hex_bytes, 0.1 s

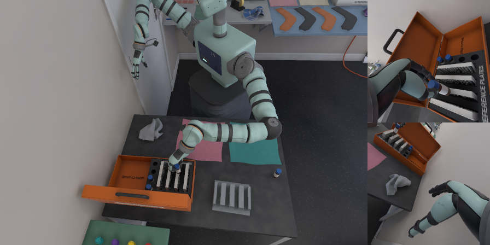R -288 736 893, 0 100 0, -42 0 -91, 81, tips 13 -10 103, 18 89 104, 3 90 105. L -98 837 385, -2 100 -3, 77 3 63, 15, tips 12 -24 104, 18 -52 105, 3 -51 105. Base. Camera 1010, -6 80 59, 100 8 0

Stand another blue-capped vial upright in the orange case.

8008008008008008000008008008008008008008008008008D07538047FF80C867FE4800800800800800800800800800800800800
